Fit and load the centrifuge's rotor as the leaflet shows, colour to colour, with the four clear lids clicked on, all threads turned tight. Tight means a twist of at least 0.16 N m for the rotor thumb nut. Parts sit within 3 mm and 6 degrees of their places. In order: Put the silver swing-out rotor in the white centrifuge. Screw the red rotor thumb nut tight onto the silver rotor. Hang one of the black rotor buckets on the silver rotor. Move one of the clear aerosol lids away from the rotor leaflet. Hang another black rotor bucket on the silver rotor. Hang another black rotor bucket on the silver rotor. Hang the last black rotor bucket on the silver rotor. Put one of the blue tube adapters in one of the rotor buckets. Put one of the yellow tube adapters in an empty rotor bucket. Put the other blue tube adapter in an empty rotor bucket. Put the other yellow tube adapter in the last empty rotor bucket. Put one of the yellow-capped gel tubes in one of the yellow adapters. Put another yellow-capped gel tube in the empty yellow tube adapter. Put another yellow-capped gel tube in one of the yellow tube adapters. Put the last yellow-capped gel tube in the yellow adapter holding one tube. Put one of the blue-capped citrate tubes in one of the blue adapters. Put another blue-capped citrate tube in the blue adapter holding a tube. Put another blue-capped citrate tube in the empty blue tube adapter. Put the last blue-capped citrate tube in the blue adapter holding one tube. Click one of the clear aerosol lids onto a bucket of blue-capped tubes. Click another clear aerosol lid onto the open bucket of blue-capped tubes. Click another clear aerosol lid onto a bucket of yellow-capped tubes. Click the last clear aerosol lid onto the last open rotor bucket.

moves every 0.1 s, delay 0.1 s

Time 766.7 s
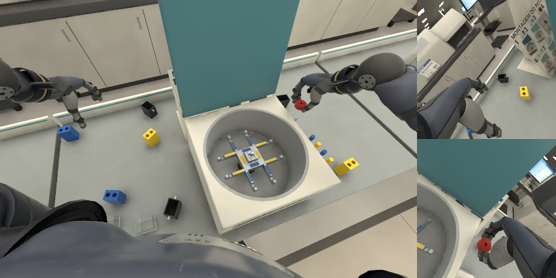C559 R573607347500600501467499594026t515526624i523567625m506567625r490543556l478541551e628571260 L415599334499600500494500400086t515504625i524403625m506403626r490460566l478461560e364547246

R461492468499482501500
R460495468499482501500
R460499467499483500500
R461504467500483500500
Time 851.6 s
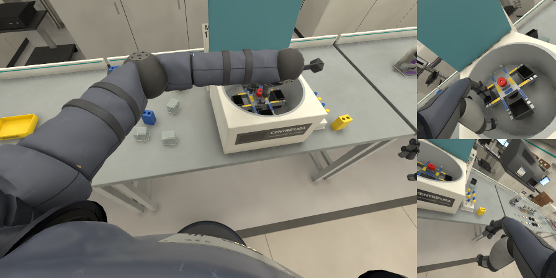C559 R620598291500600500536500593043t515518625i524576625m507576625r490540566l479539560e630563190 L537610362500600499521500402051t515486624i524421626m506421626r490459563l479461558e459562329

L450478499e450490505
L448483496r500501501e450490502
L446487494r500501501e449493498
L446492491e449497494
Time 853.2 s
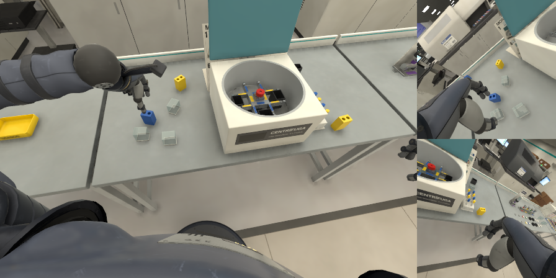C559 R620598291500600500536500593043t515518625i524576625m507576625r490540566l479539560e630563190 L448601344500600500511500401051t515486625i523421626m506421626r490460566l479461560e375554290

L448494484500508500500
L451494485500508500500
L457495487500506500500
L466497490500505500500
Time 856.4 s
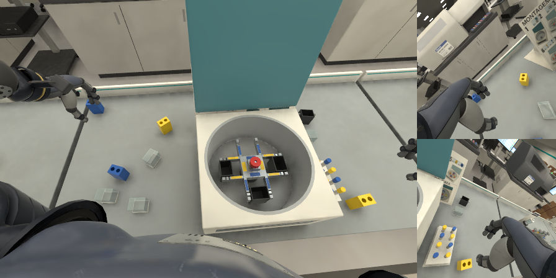C559 R620598291500600499536501593043t515518625i524576625m507576625r490540566l479539560e630562189 L415598334500600500494500400051t515486625i523421626m506421626r490460566l479461560e363545244

hold
hold
hold
hold
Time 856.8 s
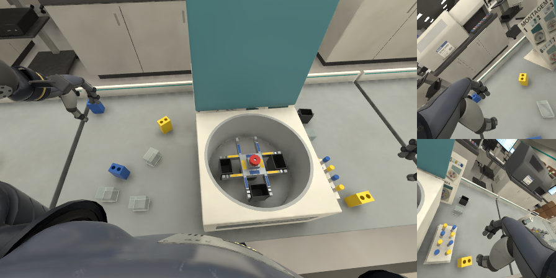C559 R620598291500600500536500593043t515518625i524576625m507576625r490540566l479539560e630563190 L415598334500600500494500400051t515486625i523421626m506421626r490460566l479461560e364545246

hold
hold
hold
R505504513t500493500i500507500m499507500
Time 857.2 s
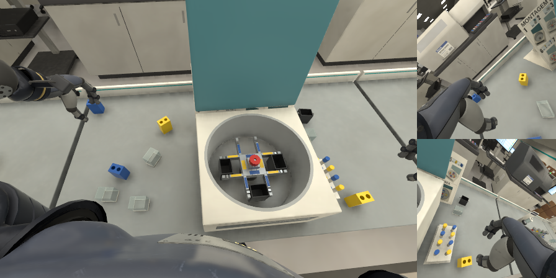C558 R620598291500600500536500593043t515518625i524576625m507576625r490540566l479539560e630563191 L415598335500600500494500400051t515486625i523421626m506421626r490460566l479461560e364545246

R509508524t500492500i500508500m499508500
R512512533500499500500m500506500
R515514540
R515514544500499500500
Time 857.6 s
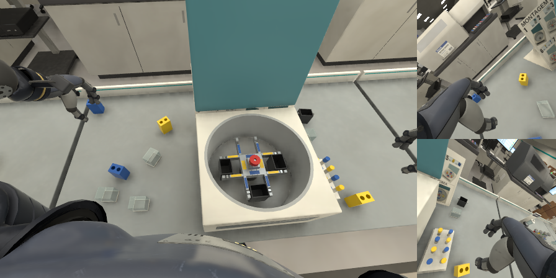C559 R624602302499600500535501594058t515511625i524583625m506584626r490540566l479539560e636555203 L415598334500600500494500400051t515486625i523421626m506421626r490460566l479461560e364545246

R514514546
R512512547501498499500
R509511548501497499500e502480550
R506510549501497500500
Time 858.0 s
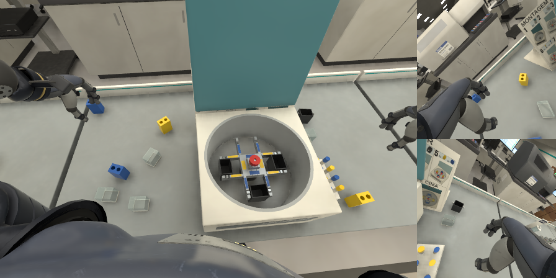C559 R630608322500600499532501595059t515510625i524584625m507584626r490540566l479539560e639546224 L415598334500600500494500400051t515486625i523421626m506421626r490460566l479461560e364545246

R502509550501497500500
R495513547500496500500
R489516546501495499500
R484519544501494499500
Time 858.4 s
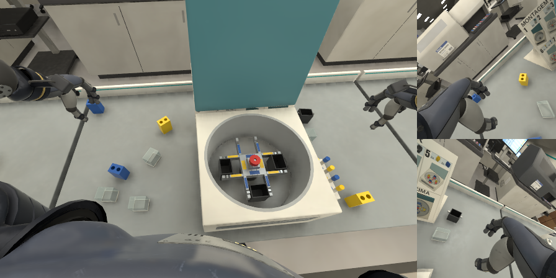C559 R630612341499600499528501596059t515510625i524584625m507584626r490540566l479539560e637542241 L415597334500600500494500400051t515486625i523421626m506421626r490460566l479461560e364545246

R480522541501493500500e484503546
R477523538501493500500e482506544
R476524537501493500500e480511542
R475525536501494500500e478515540
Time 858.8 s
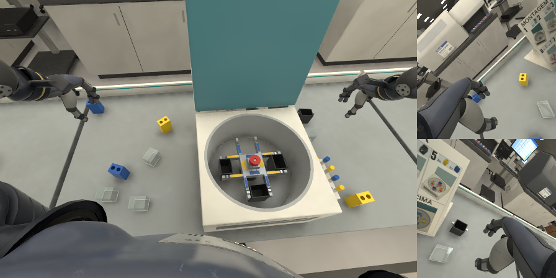C559 R622621359500600499518501598059t515510625i524584625m507584626r490540566l479539560e630543261 L415598334500600500494500400051t515486625i523421626m506421626r490460566l479461560e364545246

R476525535500494500500e476519537
R478524531500494500500e476520531
R482523525501495500500e479520524
R490520514e486516515
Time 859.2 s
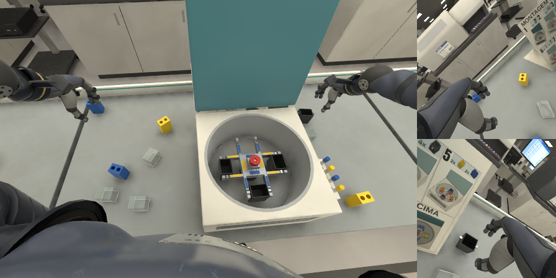C559 R611632374500600499508501600059t515510625i524584625m507584626r490540566l479539560e620551278 L415598334500600500494500400051t515486625i523421626m506421626r490460566l479461560e364545246

R498518504e492510508
R501512500e497507502
R501505500
hold
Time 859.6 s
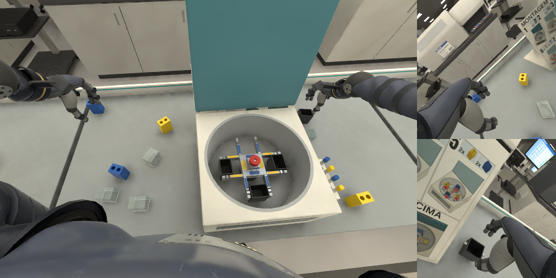C559 R609640378500600500506500600059t515510625i524584625m507584626r490540566l479539560e615557282 L415598334500600500494500400051t515486625i523421626m506421626r490460566l479461560e364545246

hold
hold
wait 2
R500512499500499499500
R499523500
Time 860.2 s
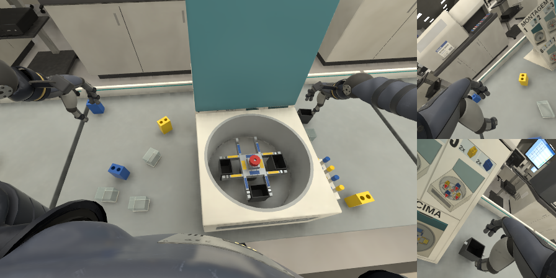C559 R609641378500600500506500600059t515510625i524584625m507584626r490540566l479539560e615557282 L415598334500600500494500400051t515486625i523421626m506421626r490460566l479461560e364545246

R499526500
R499521501
R500517499
R500513499
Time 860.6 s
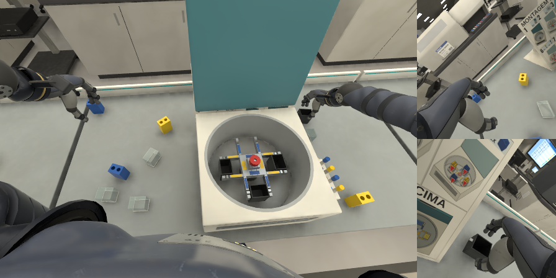C559 R609650378500600500506500600059t515510625i524584625m507584626r490540566l479539560e613564284 L415598334500600500494500400051t515486625i523421626m506421626r490460566l479461560e364545246

R500507500
R500504500
hold
R500500500
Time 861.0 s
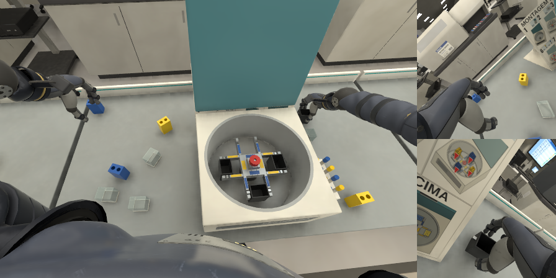C559 R609654378500600500506500600059t515510625i524584625m507584626r490540566l479539560e611567284 L415598334500600500494500400051t515486625i523421626m506421626r490460566l479461560e364545246

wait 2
R500501500t500505500i500495500m500496500
R500502500t500513500i500488500m500488500
R500502500t500513500i500488500m500488500
R500501500500500501500t500511500i500488500m500487500
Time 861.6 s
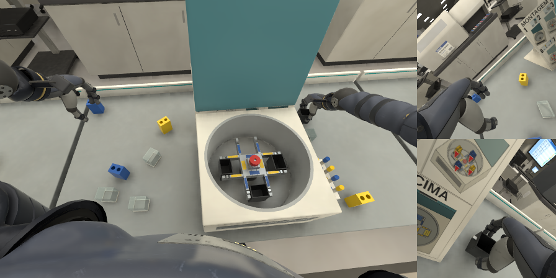C559 R609655378500600500506500600049t515515625i524578625m507579626r490540566l479539560e611567284 L415598334500600500494500400051t515486625i523421626m506421626r490460566l479461560e364545246

R500500500t501502499i499499500m500499499
Rt502512497i499496499m499496498r500500498l500500498
Rt502524493i498492498m499492496r500500497l501500497
Rt502527492i499488497m499488496r500500497
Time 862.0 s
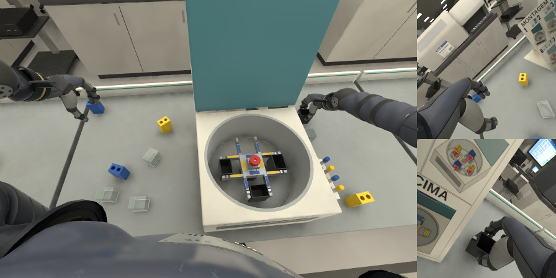C559 R609655378500600500506500600037t515521624i524572625m506572625r490540566l479539559e611568284 L415598334500600500494500400051t515486625i523421626m506421626r490460566l479461560e364545246

Ri499487497r500500497l501501497
Rt502527492i499484496m500485495r500500497
R500498500r500500497l500500498
R500491500r500500497l500500498
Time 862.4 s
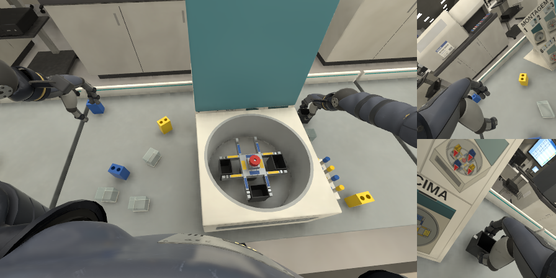C559 R609655378500600500506500600034t515523624i524572625m506572625r490540561l479540556e611568284 L415598334500600500494500400051t515486625i523421626m506421626r490460566l479461560e364545246

R501482498e507483498
R504474488500498500500r500501497l500501498
R507470477500495500500
R510467467500494500500
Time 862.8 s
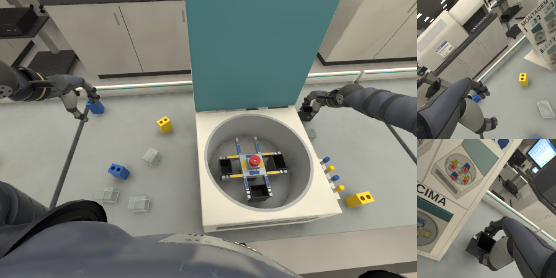C559 R609648376500600500504500600034t515522624i524572625m507572625r490540558l479540553e615561282 L415598334500600500494500400051t515486625i523421626m506421626r490460566l479461560e364545246

R512466462500493500500r499501499l500501499
R513466460499492500500
R512465460499492500500
R511465460500492501500r500502499l500501499e521484454
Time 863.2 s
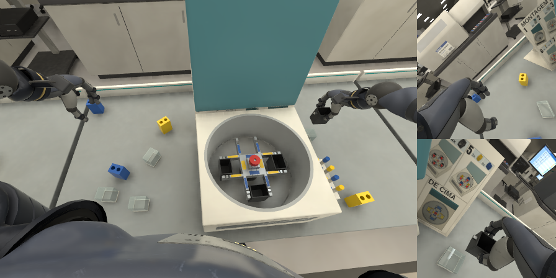C559 R614634361500600500494500600034t515522624i524572625m507572625r490541557l478541552e628551265 L415598334500600500494500400051t515486625i523421626m506421626r490460566l479461560e364545246

R509465459500492501500
R503464459499493500500
R495464461499494500500
R483465465
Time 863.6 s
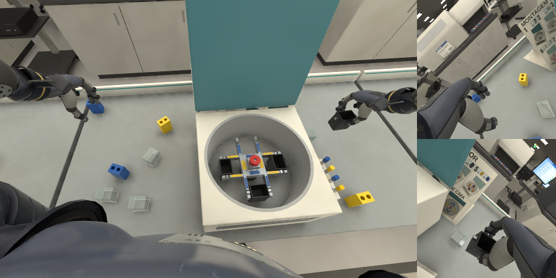C559 R618618343500600501483500599034t515522624i524572625m507572625r490543556l478542551e636546245 L415598334500600500494500400051t515486625i523421626m506421626r490460566l479461560e364545246

R472468470499498501500
R462473479499500500500
R454479487499502500500
R449485494500503500500e497489515
